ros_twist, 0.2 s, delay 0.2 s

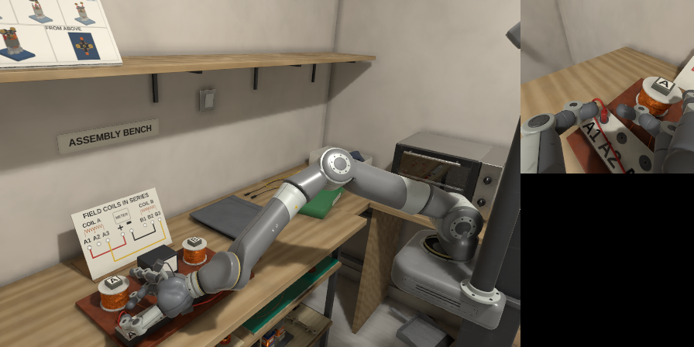R 593 743 79, 64 64 -43, 71 -71 0, 27, tips 0 -26 158, 30 122 159, 0 24 160, -30 122 160. Base. Camera -104 1121 743, 58 -73 -36, -77 -64 5

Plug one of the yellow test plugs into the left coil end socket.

twist: {linear: {x: -0.048, y: -0.138, z: 0.130}, angular: {x: -0.02, y: 0.04, z: -0.08}}
gripper: {position: 0.027}
thumb: {thumb_x: 0.000, thumb_y: 0.008, thumb_z: -0.001}
index: {index_x: 0.000, index_y: 0.000, index_z: 0.000}
middle: {middle_x: 0.000, middle_y: -0.006, middle_z: -0.001}
ring: {ring_x: 0.000, ring_y: 0.000, ring_z: 0.000}
cmd_vel: {linear: {x: 0.000, y: 0.000}, angular: {z: 0.00}}
